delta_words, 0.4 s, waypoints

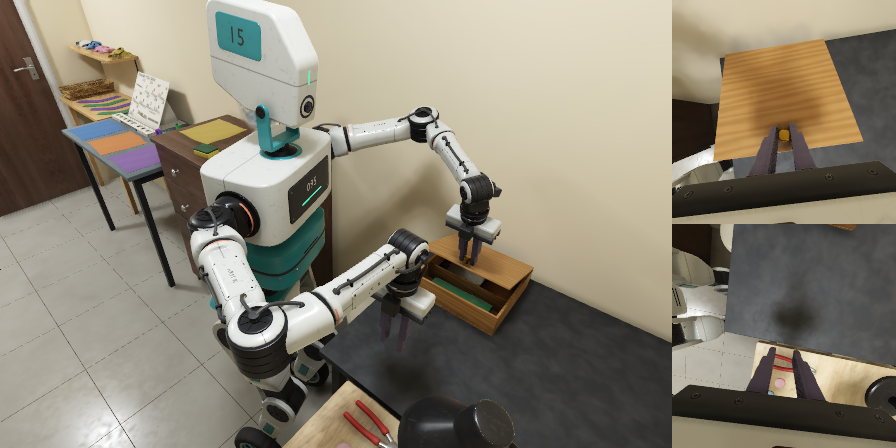R 124 691 536, -1 100 0, 78 1 -63, 31. L 375 701 826, 17 97 18, 74 0 -67, 21. Base. Camera 883, 0 58 82, 100 0 0

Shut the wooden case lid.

R right 0 L left 11 down 39 near 12 tipaway 0 close 6 B500500500
